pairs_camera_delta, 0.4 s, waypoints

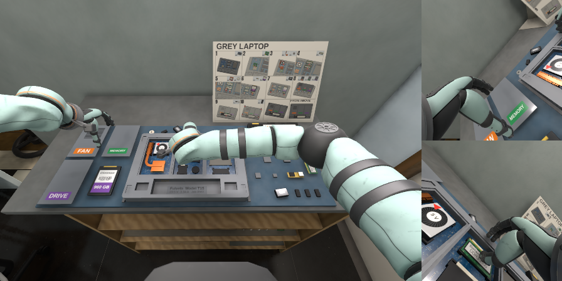R -70 -5 627, -1 39 92, -1 -92 39, 29, tips 13 21 103, 20 63 106, 6 63 105. L -333 -23 557, 0 64 77, -2 77 -64, 76, tips 13 5 105, 20 -84 105, 5 -84 105. Base. Head 0 43. Camera 528, 0 -64 -76

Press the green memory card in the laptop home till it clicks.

R: position x=+1 y=-4 z=+4 rotation rx=+0.1 ry=+0.4 rz=-0.1 grip=+9 thumb thumb_x=+0 thumb_y=-9 thumb_z=+1 middle middle_x=+0 middle_y=+0 middle_z=+0 | L: position x=-1 y=-2 z=+5 rotation rx=-0.3 ry=+0.0 rz=+0.0 thumb thumb_x=+0 thumb_y=+0 thumb_z=+0 index index_x=+0 index_y=+0 index_z=+0 middle middle_x=+0 middle_y=+0 middle_z=+0 | base forward=+0 left=+0 turn_left=+0.0
